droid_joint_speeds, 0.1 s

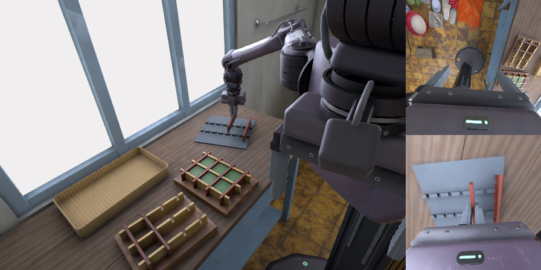R joints 86 124 -113 75 -64 9 -11, 57 -711 90, 0 0 -100, -81 59 0, 7. L joints 170 40 -117 126 -83 64 -162, 299 152 486, 0 0 -100, 53 -85 0, 110. Torso joints 729. Base. Camera 461 280 714, -19 -80 -57, -95 29 -9

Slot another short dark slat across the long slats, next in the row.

[-0.12, 0.17, 0.41, 0.98, -0.23, -0.33, 0.44, 1.00, 0.00, -0.02, 0.00, -0.02, 0.00, 0.01, -0.01, 0.00, -0.003, 0.000, 0.000, 0.00]
